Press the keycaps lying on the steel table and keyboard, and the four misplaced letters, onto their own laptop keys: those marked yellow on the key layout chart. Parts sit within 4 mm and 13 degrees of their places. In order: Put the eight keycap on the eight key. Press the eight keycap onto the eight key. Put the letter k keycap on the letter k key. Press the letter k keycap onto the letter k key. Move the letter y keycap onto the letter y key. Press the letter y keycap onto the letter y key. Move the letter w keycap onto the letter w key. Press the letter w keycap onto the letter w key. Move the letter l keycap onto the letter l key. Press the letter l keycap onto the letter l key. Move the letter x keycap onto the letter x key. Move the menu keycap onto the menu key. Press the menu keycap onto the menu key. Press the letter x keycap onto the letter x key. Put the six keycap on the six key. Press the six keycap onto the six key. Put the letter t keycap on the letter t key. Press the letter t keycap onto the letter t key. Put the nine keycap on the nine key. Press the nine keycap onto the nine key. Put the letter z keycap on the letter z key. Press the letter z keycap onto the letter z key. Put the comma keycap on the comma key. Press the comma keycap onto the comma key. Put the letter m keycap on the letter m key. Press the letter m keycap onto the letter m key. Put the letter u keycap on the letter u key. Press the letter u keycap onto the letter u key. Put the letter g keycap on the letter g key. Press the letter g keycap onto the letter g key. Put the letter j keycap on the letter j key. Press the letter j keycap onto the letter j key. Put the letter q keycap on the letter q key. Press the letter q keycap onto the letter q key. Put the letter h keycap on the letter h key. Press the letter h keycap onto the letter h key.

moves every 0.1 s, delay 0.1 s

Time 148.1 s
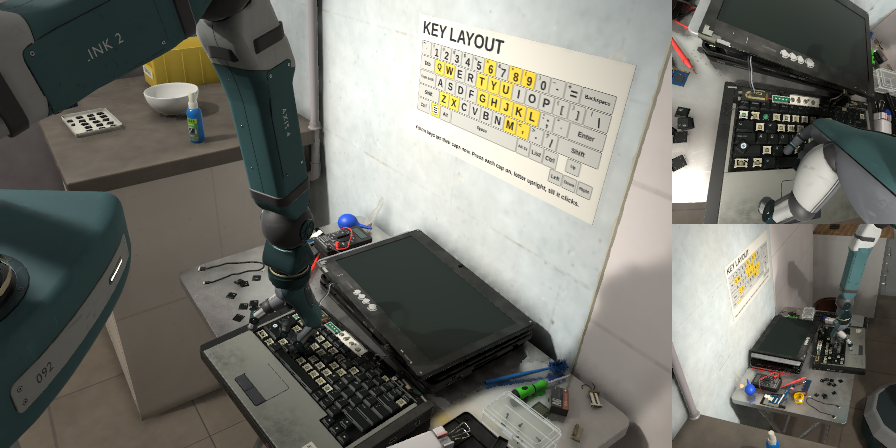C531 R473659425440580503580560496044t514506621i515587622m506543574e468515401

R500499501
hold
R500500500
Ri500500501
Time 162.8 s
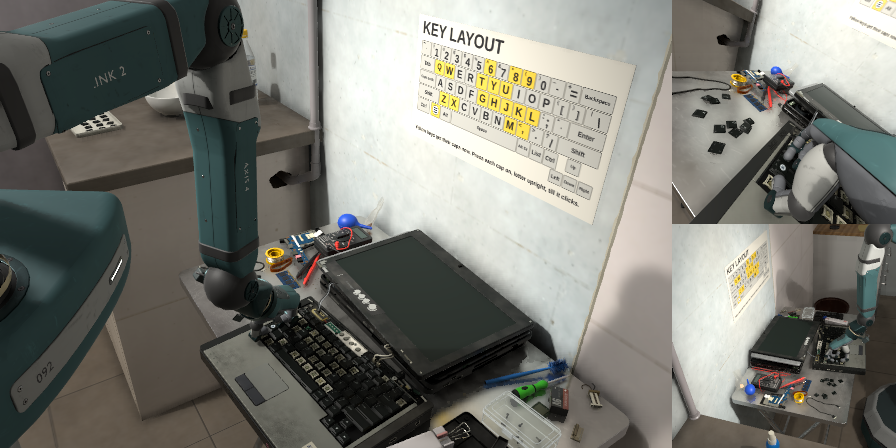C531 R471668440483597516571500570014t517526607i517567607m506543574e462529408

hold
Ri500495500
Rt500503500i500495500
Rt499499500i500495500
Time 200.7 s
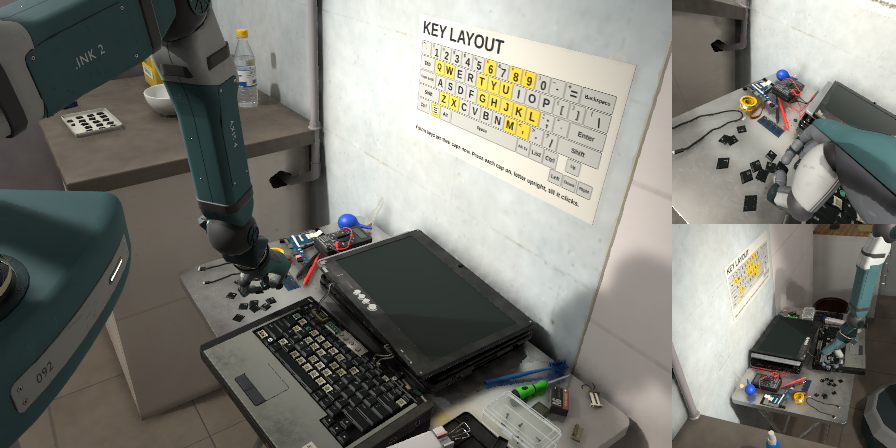C531 R462660457466593515578519560004t518532606i518560608m507543569e453521411

R499500485493514509500
R498500485493514509500
R498500485493514509500
R498499485493514508500
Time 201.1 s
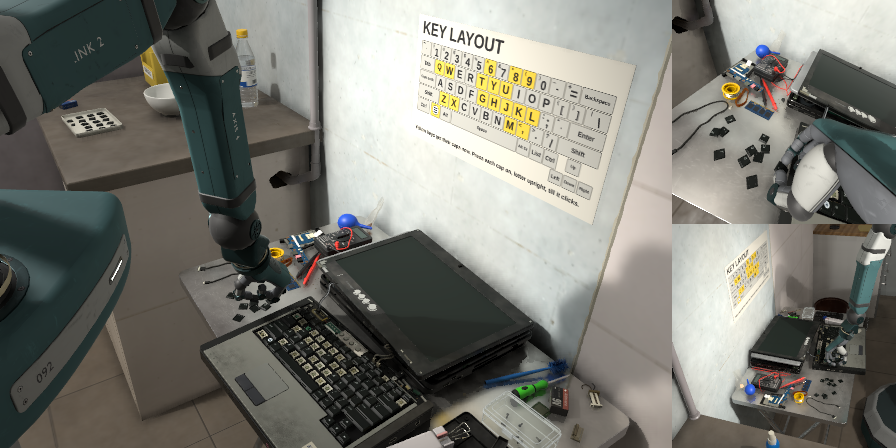C531 R461660450455588514584536540004t518532606i518560608m507543569e454518409

R498499485493514508500
R499500484493514507500
R499500484492514507500
R498500485492514507500
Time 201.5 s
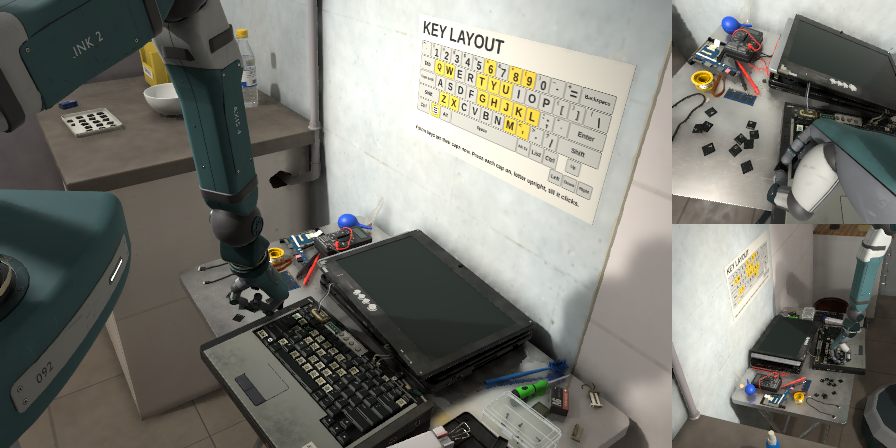C531 R460660444448584516585549517004t518532606i518560608m507543569e455516408

R498500485492515506500
R498500485492515506500
R498499485492514505500
R498500485492514505500
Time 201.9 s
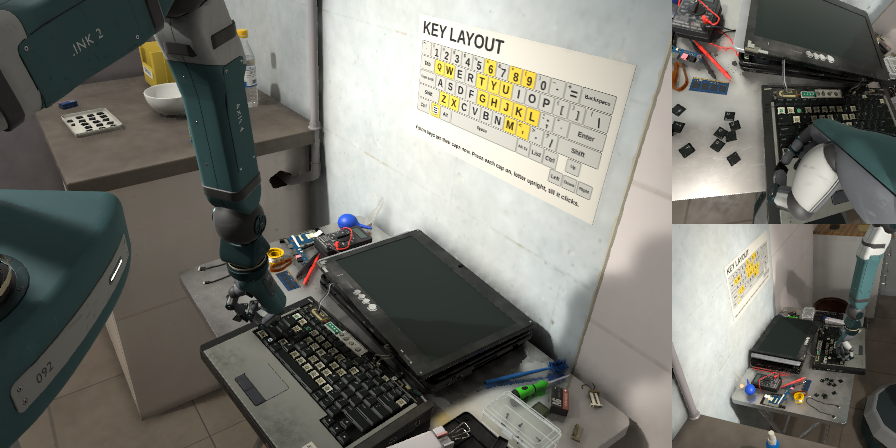C531 R459660437444581519581558491004t518532606i518560608m507543569e455515408

R498500485491515504500
R498501484491515504500
R498501484491514504500
R497503485490514503500
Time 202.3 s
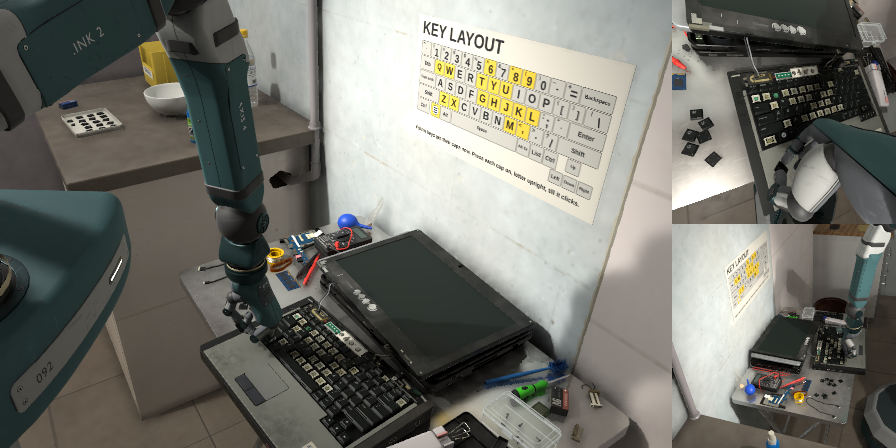C531 R458660430444580521572560466004t518532606i518560608m507543569e456514407

R497505486491514503500
R498509491494509501500
R500511496497504501500
R500507499
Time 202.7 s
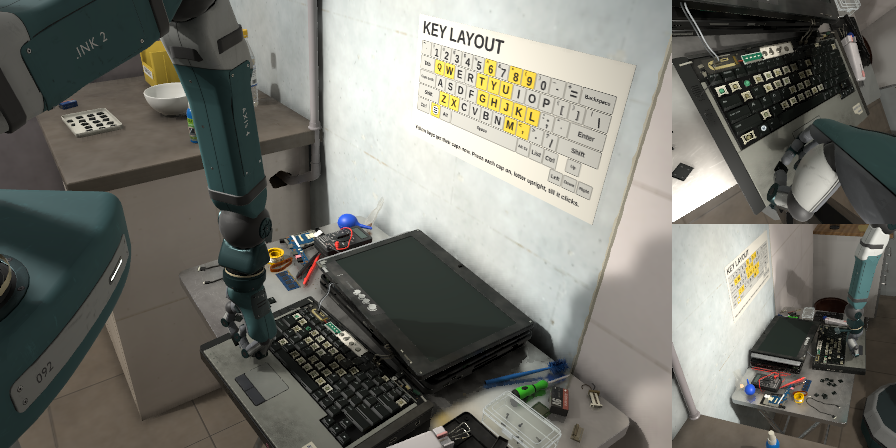C531 R457662425445580522561557446004t518532606i518560608m507543569e457517407

hold
hold
hold
Rt499500500m500500499
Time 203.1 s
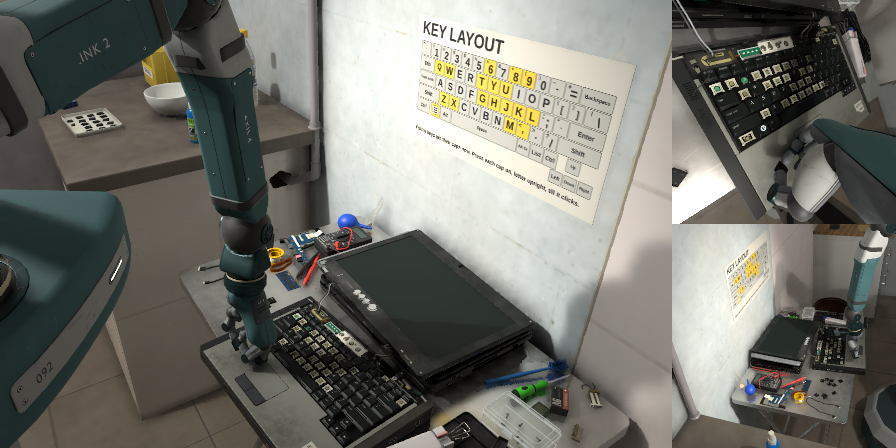C531 R457664424445580522561557444004t518532606i518560608m507543569e457519408

Rt499500500i500499500m500500499
Rt500499500i500501500m500500501
Rt500496501i499504500m500500501
Rt500494501i499506500
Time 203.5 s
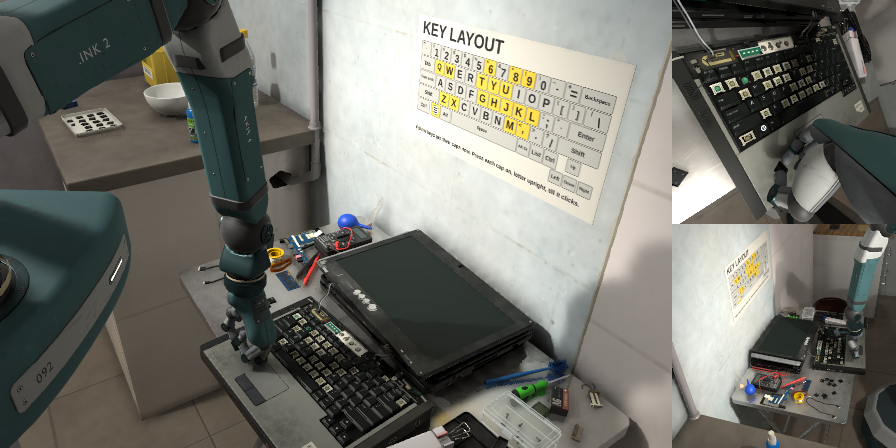C531 R457664424445580522561557445005t517532607i518560608m507543569e457519408

Rt500493501i499511500m500500502
Ri499512499
Rt500498499i499511500m500500504
Ri499510501
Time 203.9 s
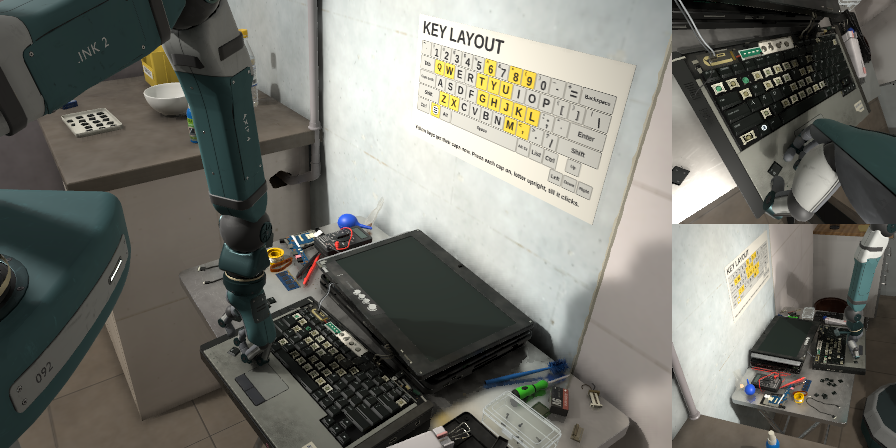C531 R457663425445580522561557445015t517524608i518567606m507543571e457518408

hold
Ri499508502m500500501
hold
R503502497
R503496497i499507503
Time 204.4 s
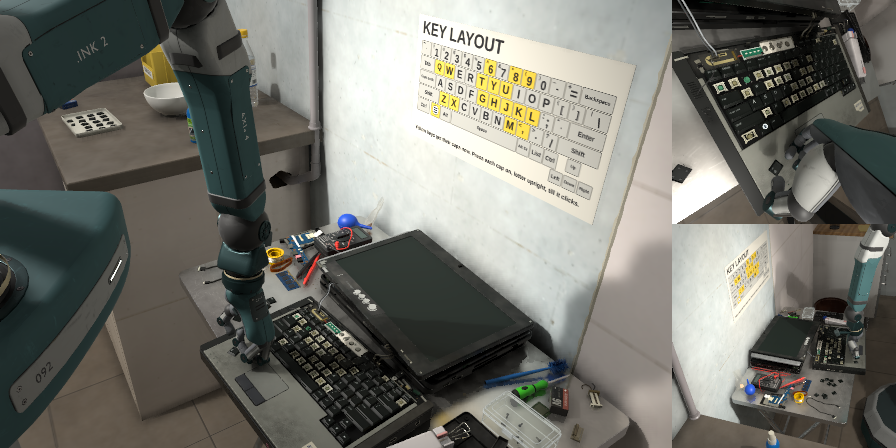C531 R456663425445581522561557445017t517524606i517569606m507543574e457518408

R503490497i499506503
R503492498i500500501
Ri501495499
Ri501494499
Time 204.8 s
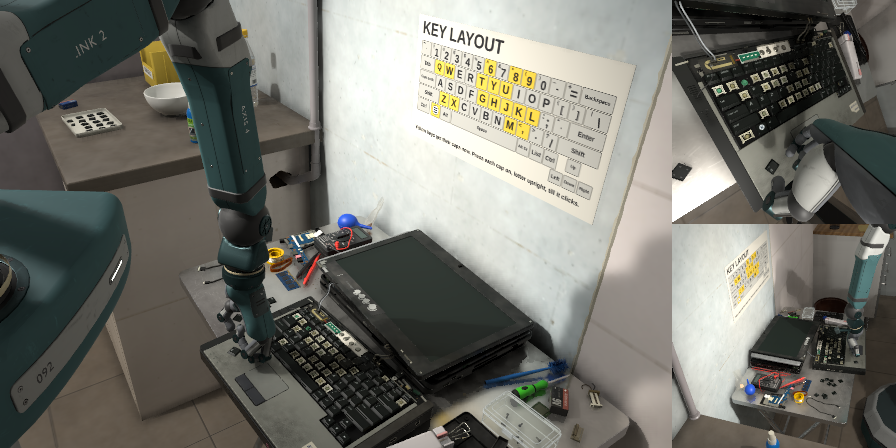C531 R457660424445580522561557445020t517524606i516575609m507543574e457515407

hold
R500499500501498500500t500502500i500496500
R501499499507489499500t499501499i500498499
R502500499513478497500t500501500i500498500
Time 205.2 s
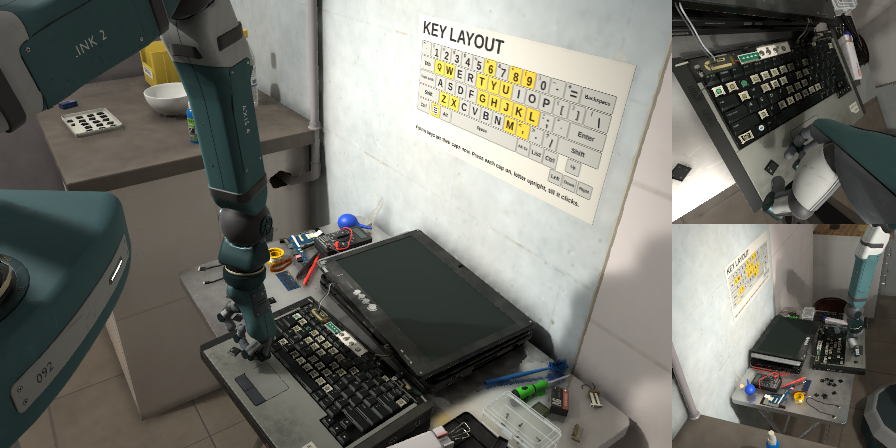C531 R457660424444580522561557446017t517525606i517569608m507543574e457515407

R502500498515473495500i501498499
R502499498515473493500t500499500i500500501
R502499498514473491500t500501500i500501500
R502500498513473490500i500501500
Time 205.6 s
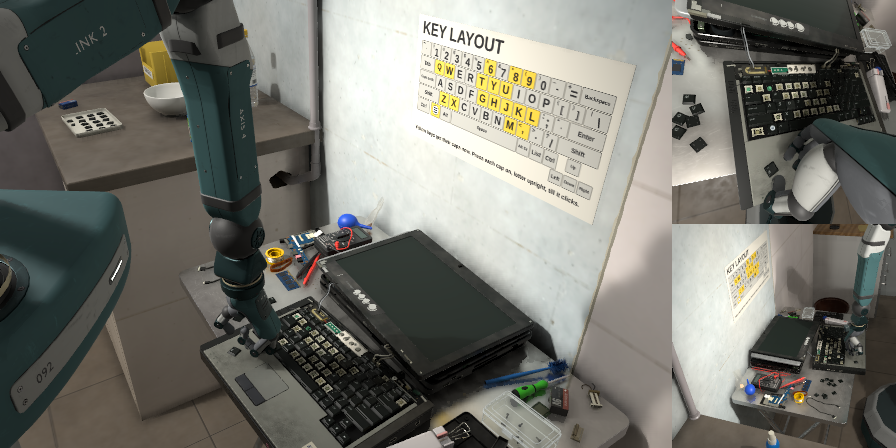C531 R458660424443580517579559484015t517526606i518567607m507543574e459514406

R502500499512473488500t500501500
R502500499511474487500
R501500498510474486500
R501499499510474484500
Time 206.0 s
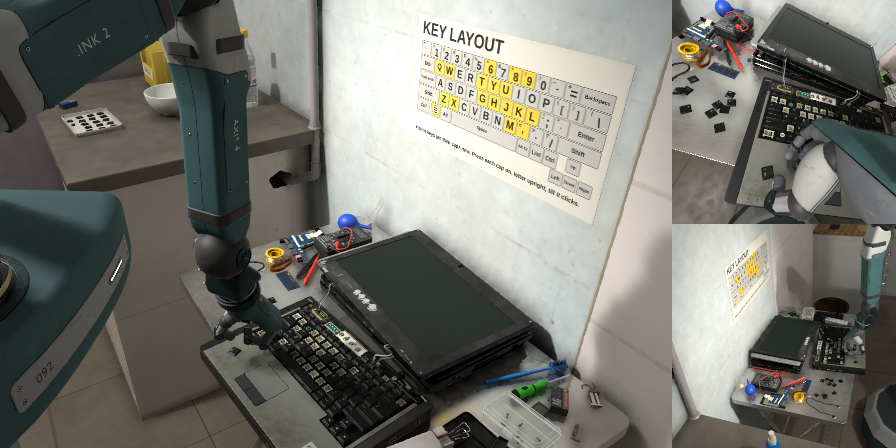C531 R459660423452587510585543529014t517526606i518568607m507543574e460515405

R501499499509475483500
R500500499508476482500
R500500499507476481500
R500499499506478481500
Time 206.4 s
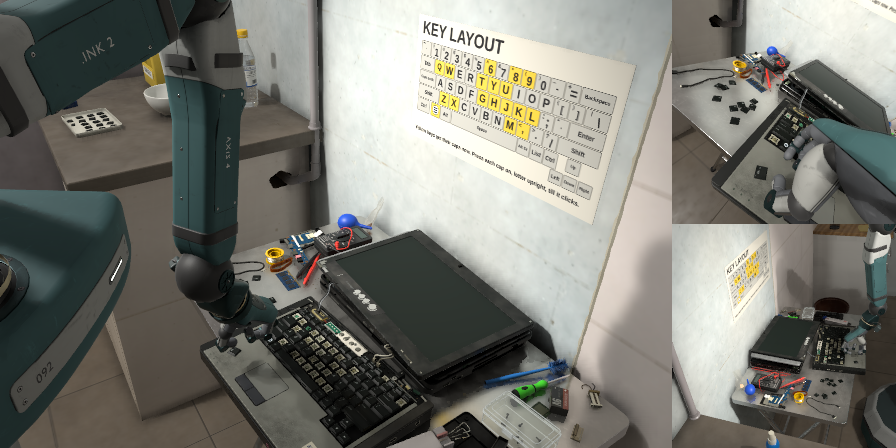C531 R461660422473596507575516565014t517526606i518568607m507543574e460518406

R500500499504487488500
hold
hold
hold
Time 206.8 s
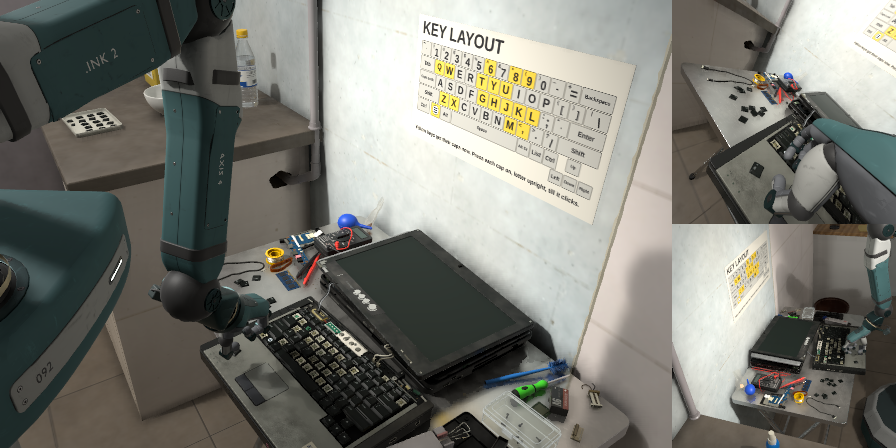C531 R462660422490599509561499579014t517526606i518568607m507543574e460522407

hold
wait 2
R494506504500498500500
R488512507500496500500
R487515507500496500500
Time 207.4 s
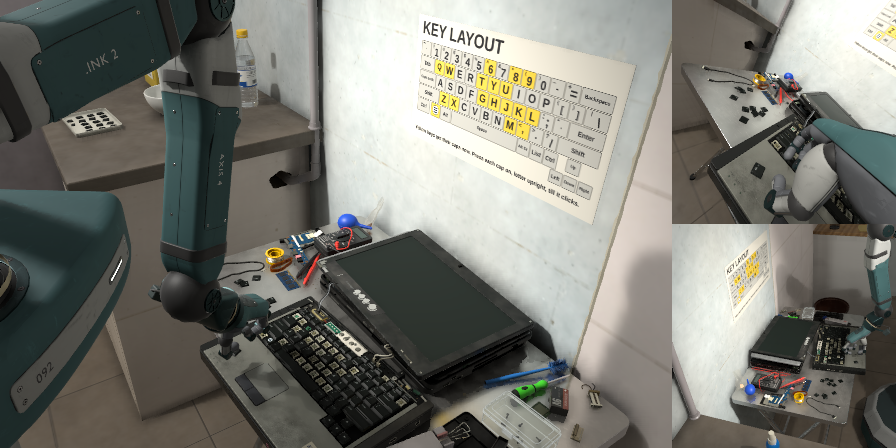C531 R461661423489599509560499580014t517526606i518568607m507543574e459523408

R490514506500497500500
R494511503500498500500
R497508501
R499504500
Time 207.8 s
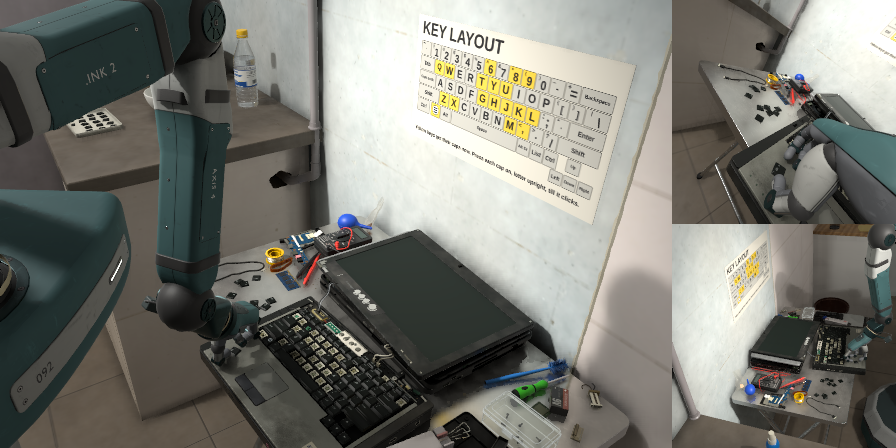C531 R456667425489599508556499583014t517526606i518568607m507543574e456529411

R500501500
Rt500499501
hold
Rt500504501i500495500
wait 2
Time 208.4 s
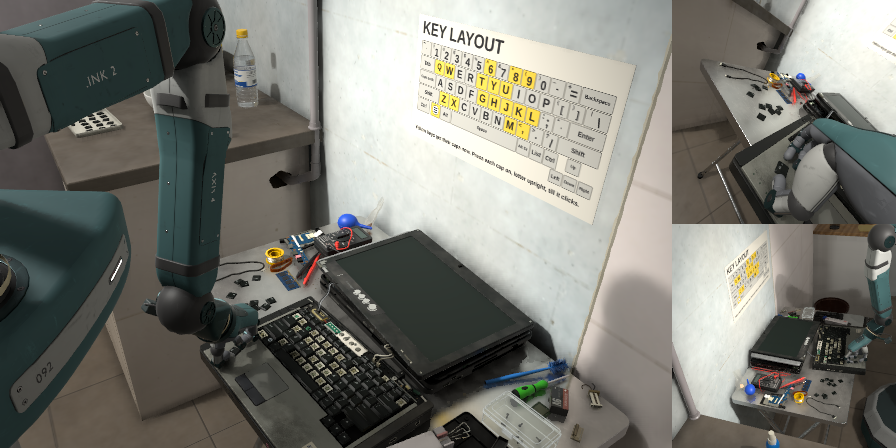C531 R456668425489599508556499583012t517527606i518566608m507543574e456530411

Rt500503500i500495500
hold
Rt500502500i500495500
Rt500502500i500495500
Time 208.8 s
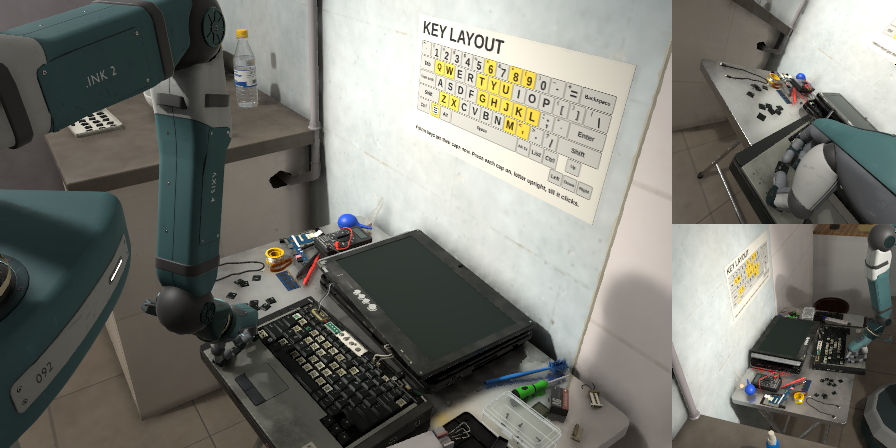C531 R456668425489599508556499583006t517531606i518561608m507543574e456530411

Rt500499500i500499500
Rt500500499i500499499m500500498
Rt501502499i501497499m500500497
Rm500500497
Rm500500497
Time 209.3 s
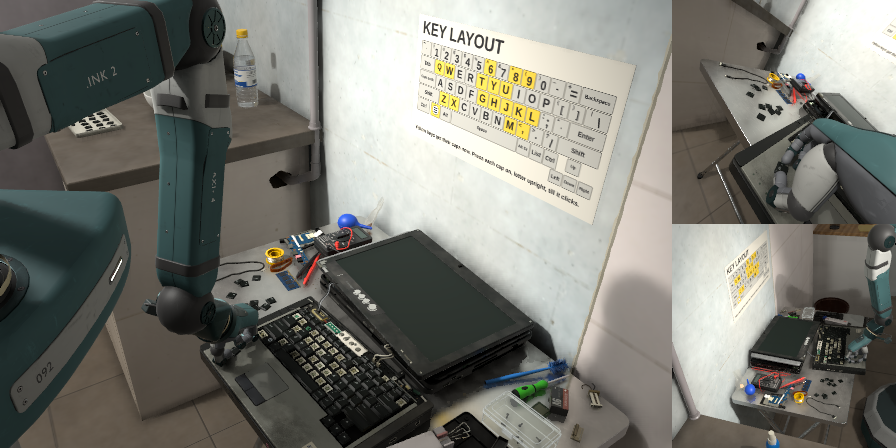C531 R456668425489599508556499583006t518531606i518560608m507543572e456530411

hold
hold
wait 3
R500498500
R500494500
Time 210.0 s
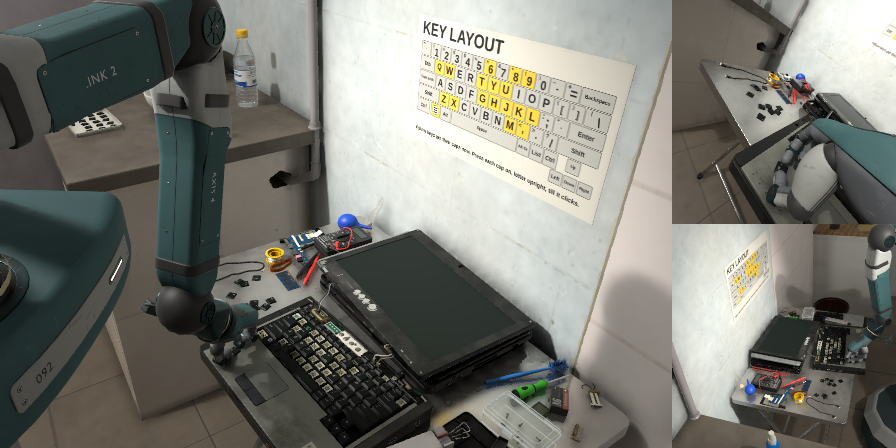C531 R456668425489599509556499583005t518531607i519560608m507543569e456530411

R500485500
R500479499
R500485500
R500495500
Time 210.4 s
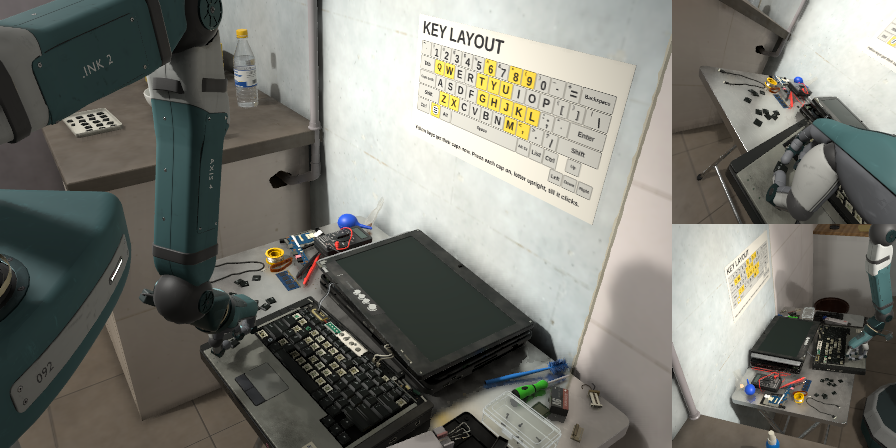C531 R456662425489599509556499583005t518531607i519560609m507543569e456524410

hold
hold
R502478500
R505458500500501500500
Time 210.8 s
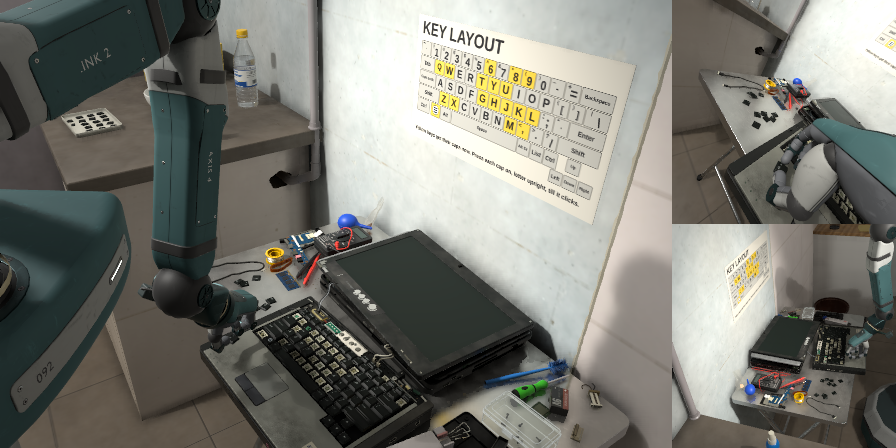C531 R456661425489599508556499583005t518531607i519560609m507543569e455523410

R511453500501503500500
R519459500501505500500
R533475501500509500500
R544490501500512501500
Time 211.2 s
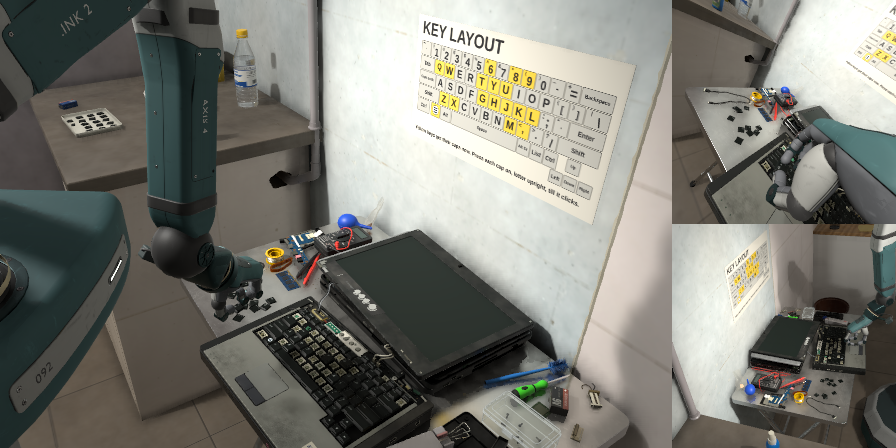C531 R461642425490599510560498580005t518531607i519560609m507543569e456504402

R550497501500512501500
R551500500500512500500
R549506499500511500500
R545514499500509500500
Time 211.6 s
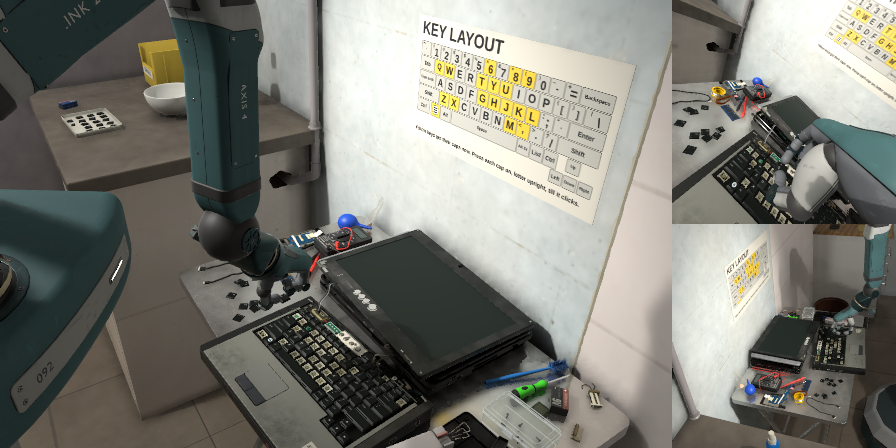C531 R481640426490599512573499568005t518531607i519560609m507543569e466501395

R533529499500507500500
R521541499501504499500
R514547498501502499500
R511545498500502499500
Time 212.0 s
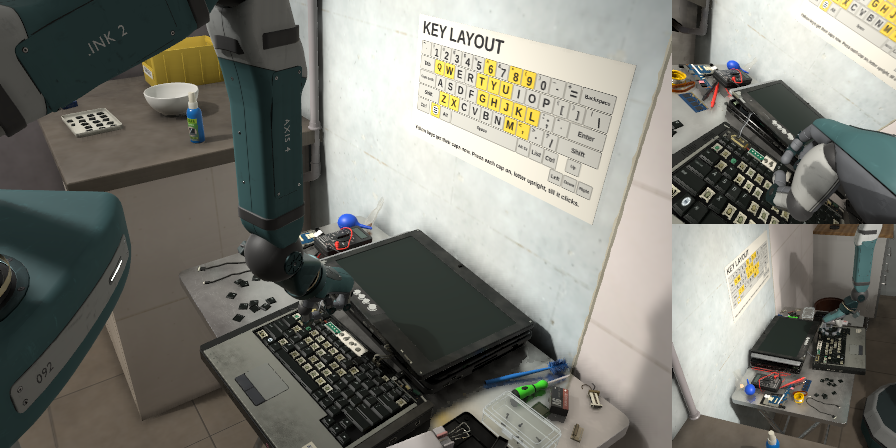C531 R496652427491599513580499560005t518531607i519560609m507543569e475513394

R506528498
R502509499
hold
Rt498501499i500496497m500501499
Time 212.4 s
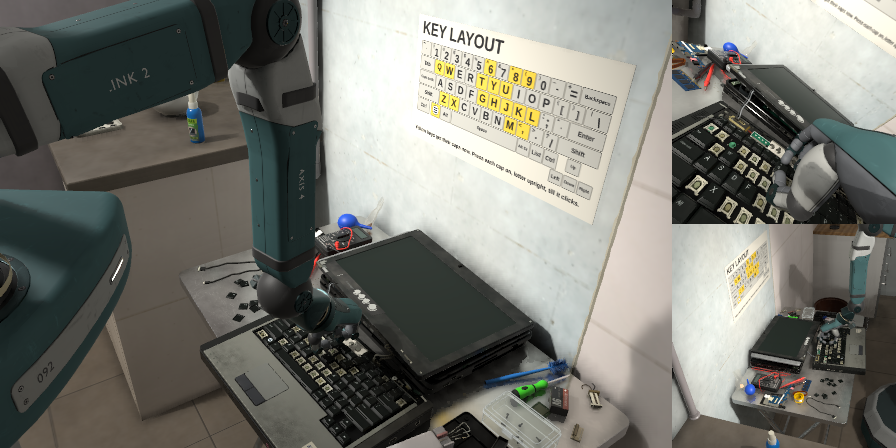C531 R499665426492599513581499559005t518531607i519560609m507543569e478525395

hold
hold
hold
R500503499499499500500
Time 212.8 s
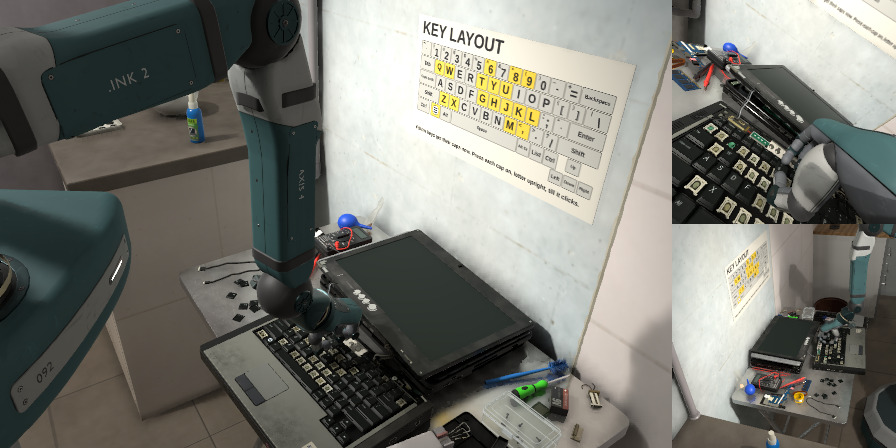C531 R499664426492599513581499559006t517531607i518560608m507544568e479525395

R500506499499498499500
R500507500
R499505500
hold
